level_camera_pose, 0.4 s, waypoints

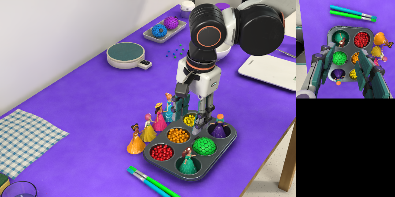R 97 647 789, -7 99 8, -71 -11 69, 50. Camera 840, 0 60 80, 100 1 0
R524662447493599508429489569050

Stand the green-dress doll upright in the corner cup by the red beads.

done
